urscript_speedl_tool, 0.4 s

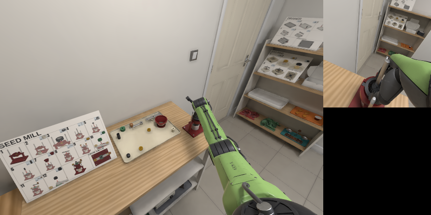R 241 588 685, -18 95 26, 80 -1 60, 25, tips 14 19 124, 15 76 125, 6 44 68, -10 42 60. Base. Camera 1581, 0 61 80, 100 0 0

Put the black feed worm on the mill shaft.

speedl(in_tool([0.028, 0.003, -0.081, -0.02, 0.00, 0.05]), a=5)
rq_move(187)
set_thumb([0.000, 0.000, 0.000])
set_index([0.000, 0.000, 0.000])
set_middle([0.000, 0.002, 0.008])
set_ring([0.000, 0.001, 0.006])
set_base([0.000, 0.000, 0.000])
